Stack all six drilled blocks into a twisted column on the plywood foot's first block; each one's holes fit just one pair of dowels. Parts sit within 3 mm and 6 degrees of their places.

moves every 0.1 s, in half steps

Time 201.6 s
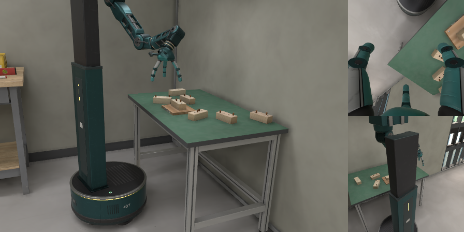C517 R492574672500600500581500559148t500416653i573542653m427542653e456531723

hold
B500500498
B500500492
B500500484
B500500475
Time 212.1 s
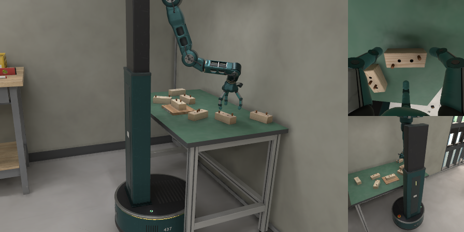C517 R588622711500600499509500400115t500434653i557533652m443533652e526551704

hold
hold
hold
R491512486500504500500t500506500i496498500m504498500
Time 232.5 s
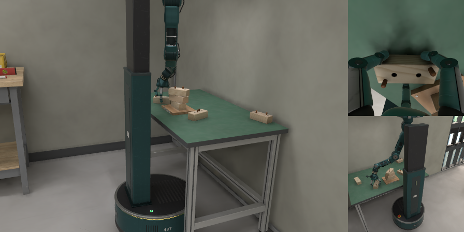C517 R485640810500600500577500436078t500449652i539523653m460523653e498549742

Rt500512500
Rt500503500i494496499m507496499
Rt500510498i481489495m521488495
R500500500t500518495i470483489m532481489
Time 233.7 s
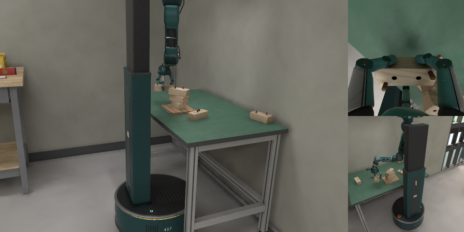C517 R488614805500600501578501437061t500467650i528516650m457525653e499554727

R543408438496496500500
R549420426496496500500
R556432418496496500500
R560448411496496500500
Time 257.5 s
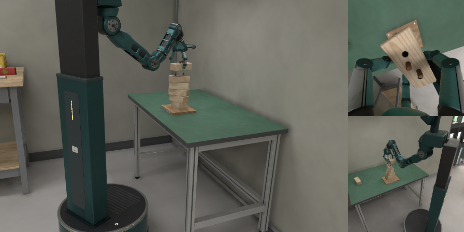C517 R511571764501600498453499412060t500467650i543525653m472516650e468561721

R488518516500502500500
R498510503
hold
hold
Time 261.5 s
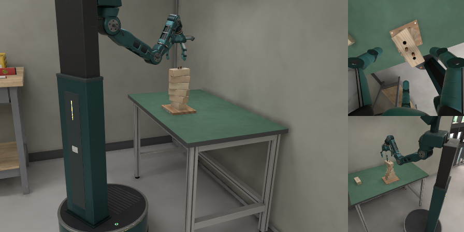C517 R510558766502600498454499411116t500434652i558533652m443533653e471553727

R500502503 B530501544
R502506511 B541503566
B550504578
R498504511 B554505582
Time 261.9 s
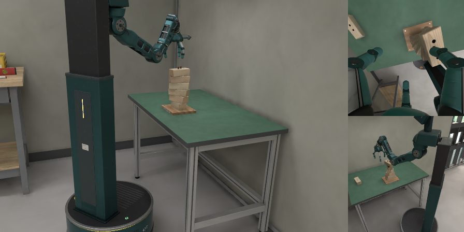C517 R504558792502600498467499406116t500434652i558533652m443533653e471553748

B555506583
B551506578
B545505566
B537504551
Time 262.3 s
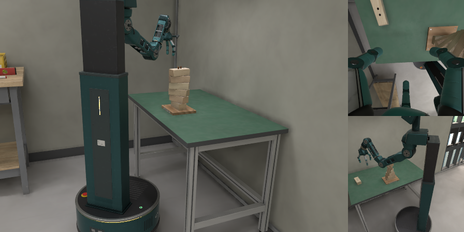C517 R486559829502600498487498401116t500434652i557533652m443533653e463553778

B526503535
R501498494 B513503516
R504496491 B510502500
B519502489
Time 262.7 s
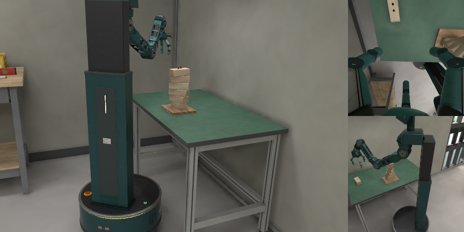C517 R479558840503600498493498400116t500434652i557533652m443533653e459553788

B535502484
B548501478
B557501473
R503506510 B561500472
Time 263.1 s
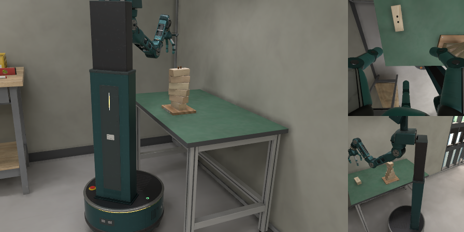C517 R490558854503600498489499401116t500434652i557533652m443533653e468553803

B560500473
B554500474
B543500478
B529500482
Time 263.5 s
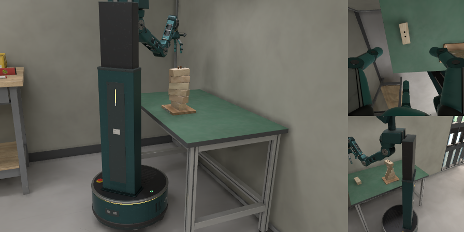C517 R504558872502600498484498401116t500434652i557533652m443533653e479553822

R496498498 B514500488
hold
hold
hold
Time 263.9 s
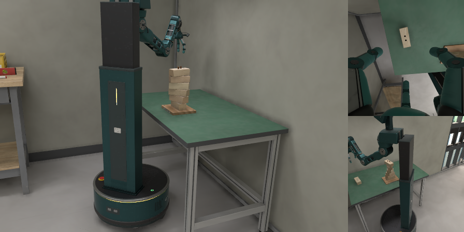C517 R508558873502600498481498402116t500434652i557533652m443533653e482553824

hold
hold
hold
hold
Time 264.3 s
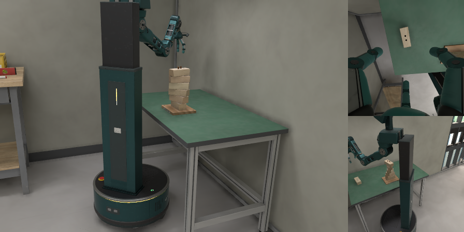C517 R508558874502600498482498402116t500434652i557533652m443533653e482553824

hold
R500520497
R504548499500496500500
R508580497500484500500
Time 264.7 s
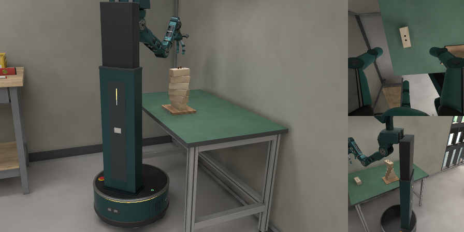C517 R508563873502600498483498402116t500434652i557533652m443533653e481556822

R510596493501470502500
R510608490501462502500
R511612492501460502500
R511614492501460502500
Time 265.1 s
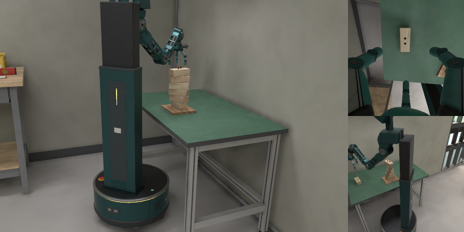C517 R510584872502600499507499400116t500434652i557533652m443533653e479566813

R512618493501460502500
R512616493501458502500
R510614493501458502500
R510606493501460502500
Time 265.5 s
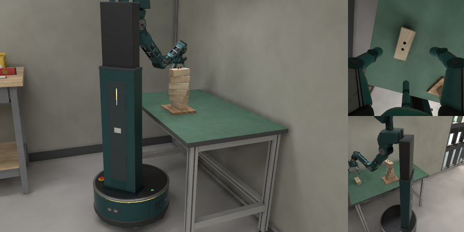C517 R512608870501600499536499407116t500434652i557533652m443533653e478572807

R508596494501464502500
R505572496503476500500
R503550498502490499500
R503526498
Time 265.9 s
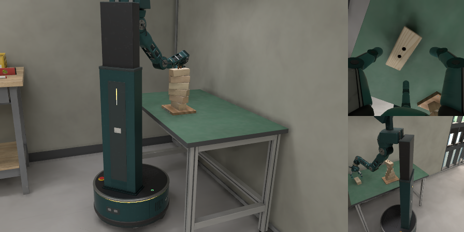C517 R513624869500600500552500414116t500434652i557533652m443533653e479573805

R502508499500500500500
hold
hold
R500516503t500502500i497498500m502499500
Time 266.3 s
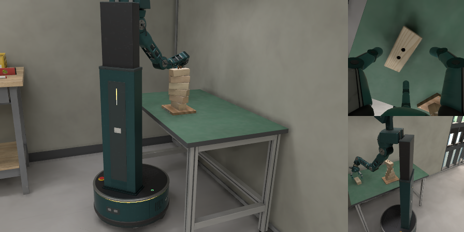C517 R514625869500600500552500414116t500434652i557533652m443533653e479573805

R500536503t500508500i492495500m507496500
R500554503t500511500i489494500m510494500
R500560500t500509500i489494500m510494500
R500552500t500506500i489494500m510494500
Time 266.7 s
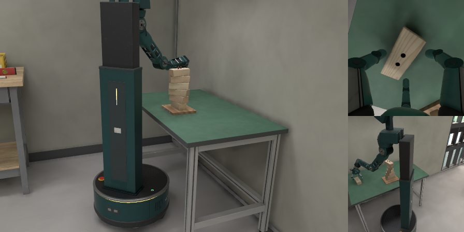C517 R514633870500600500552500414097t500443652i549528652m450529653e479573805

R500538500t500504500i489494500m510494500
R500520500t500505500i490494500m510494500
Rt500507500i490494500m510494500
Rt500502500i496498500m505497500
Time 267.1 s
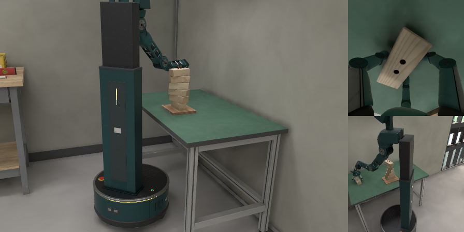C517 R513639870500600500552500414075t500449652i536521652m462522653e480572806

Rt500498500i501500500m505497500
Rt500506499i494496498m506496498
Rt500517497i481489494m519489493
Rt500527494i471483488m528484487
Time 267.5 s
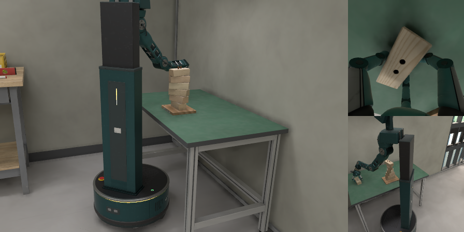C517 R513640870500600500552500414064t500450652i531518651m469518652e479572806

R500494500t500530493i472484487m527484487e500494500
R500484500i479487490m521488490e500484500
R501470502t500532493i485490493m515490493e500470500
R500458500i481489490m519489491e500462500
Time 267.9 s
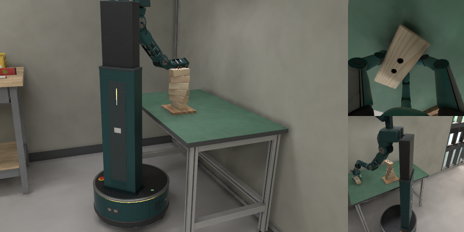C517 R514635870500600500552500414054t500447652i523513649m477513649e479569806

R500446500e499458498
R500444500e499458498
R500450500e499460498
R500460500e499460498
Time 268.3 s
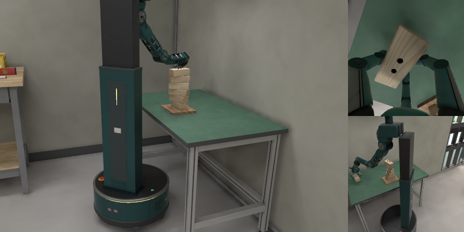C517 R514625870500600500552500414054t500447652i522513649m478513649e479561805

R500460500e499460498
R500458500e500458500
R500456500e500458500
R500458500e500458500
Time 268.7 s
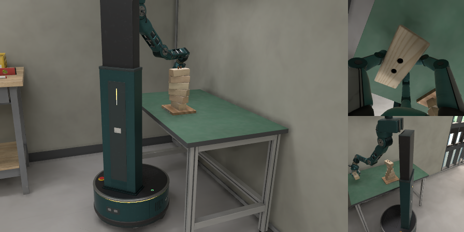C517 R514617870500600500552500414054t500447652i522513649m478513649e479552805

R500460500e500460500
R500460500e499460498
R500462500e499460498
R500460500e499460498
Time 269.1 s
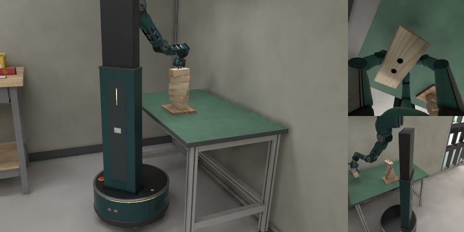C517 R514609870500600500552500414054t500447652i522513649m478513649e479544805

R500460500e499460498
R500456500e499460498
R499458498e499460498
R499460498e499458498
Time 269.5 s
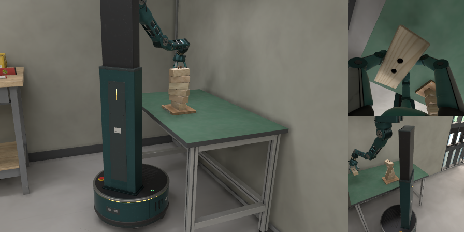C517 R514600870500600500552500414054t500447652i522513649m478513649e479536805

R500462500e500456500
R500466500e501456502
R500478500e501468502
Re500486500
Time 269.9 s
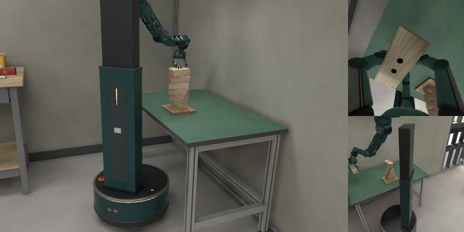C517 R514595870500600500552500414054t500447652i522513649m478513649e479528806

hold
hold
hold
R510476490500488500500
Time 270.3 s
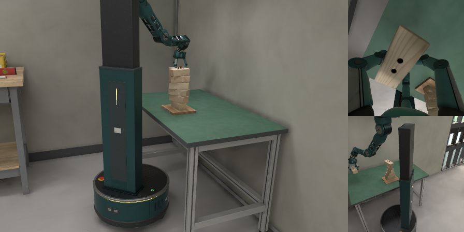C517 R514595870500600500552500415054t500447652i522513649m478513649e480527806

R523456478500472500500
R544446462502452499500
R555450447501434502500
R559454439501424502500
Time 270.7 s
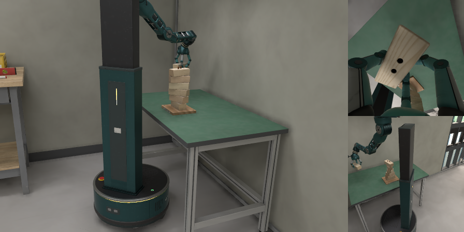C517 R522585861500600501580500440053t500447652i522513649m478513649e486523805

R560460440500424500500
R562468449501432494500
R570474460503442488500
R585478464508444477500
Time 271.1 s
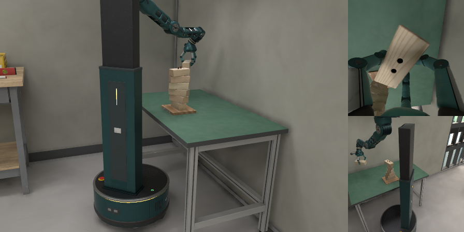C517 R537579851506600504598495482053t500447652i522513649m478513649e497512806

R600478463509440468500
R604478462507434462500
R600476460505432459500
R587476460499432458500
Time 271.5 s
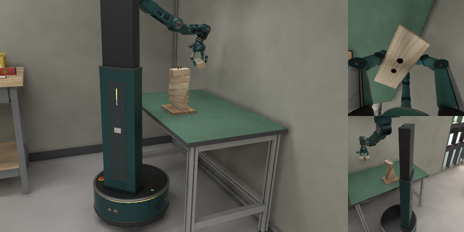C517 R556575845524596515594473520053t500447652i522513649m478513649e503508803

R575476457493432458500
R561474452486430461500
R547474445479432466500
R534474435471432471500
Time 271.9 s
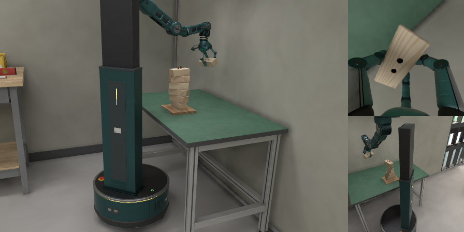C517 R569570835539589524563455563053t500446652i522513649m478513649e501514798

R522474426464432475500
R507472415457434482500
R491470407452438489500
R474468397449442495500
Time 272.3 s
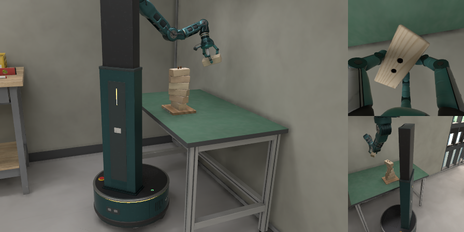C517 R571563815539591516515477596053t500446652i522513649m478513649e496523793

R456470391448446501500
R438472394453452507500
R425476399458456514500
R412482408468458517500
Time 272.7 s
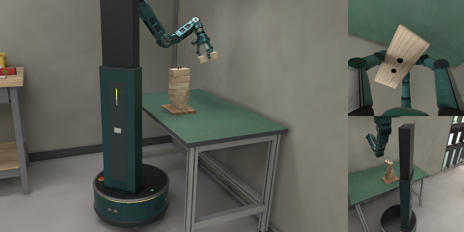C517 R558558793530595499482507598053t500446652i522513649m478513649e486533786

R402488416474458519500
R392494426481456522500
R385500433487454522500
R383506440492452523500
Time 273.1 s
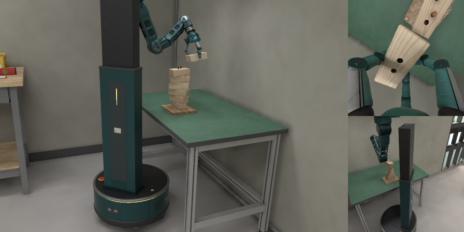C517 R535557778517598495451512586053t500446652i522513649m478513649e472543776

R383510447498448524500
R387512452500448523500
R397514455502452519500
R421516461501464512500
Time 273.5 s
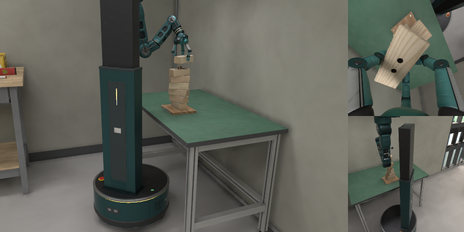C517 R513560768504600499423503564053t500446652i522513649m478513649e454548767

R450518470499476506500
R478514484498488501500
R494508495
hold
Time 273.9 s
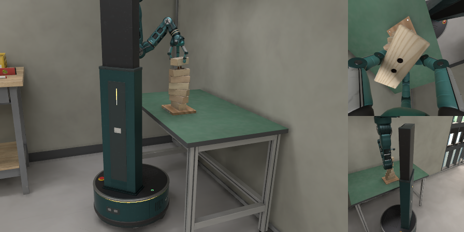C517 R508563765503600499418503558053t500446652i522513649m478513649e445549764

hold
R500500500
hold
hold
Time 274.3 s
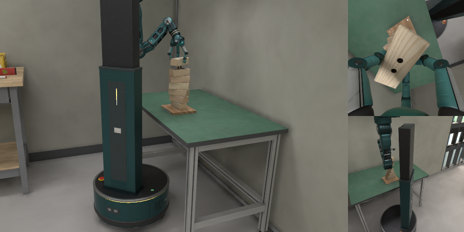C517 R509563765503600499419503558053t500446652i522513649m478513649e445549764

R500504503
R500508503
R500510503
R500508500
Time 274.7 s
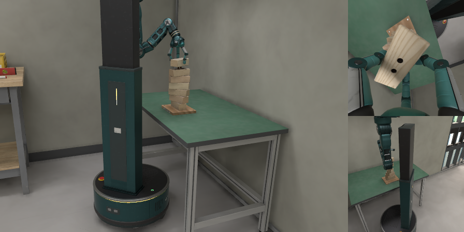C517 R509565766503600499419503558053t500446652i522513649m478513649e444549763

R500506500
R500504500
R500506500
R500506500
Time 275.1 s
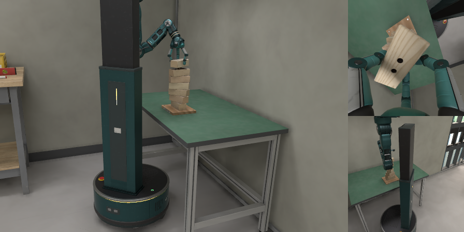C517 R509566766503600499419503558053t500446652i522513649m478513649e443549763

R500508500
R500508500
R500510500
R500510500
